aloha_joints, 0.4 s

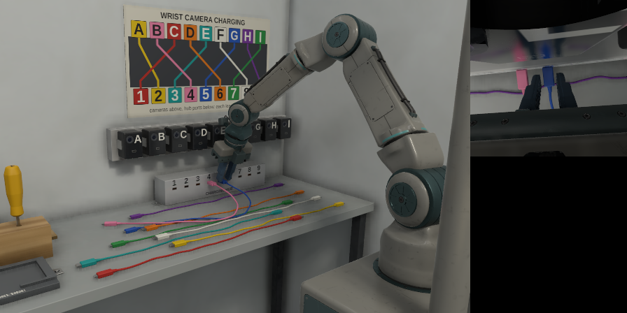R joints 11 33 21 98 -26 29 25, 673 38 66, 40 0 -92, -1 -100 -1, 22. Torso joints 458. Camera -347 766 401, 78 -59 -21, -60 -80 2
[0.197, 0.573, 0.365, 1.712, -0.462, 0.509, 0.444, 0.20, 0.458]

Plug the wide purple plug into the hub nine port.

[0.172, 0.439, 0.273, 1.843, -0.428, 0.487, 0.630, 0.22, 0.458]
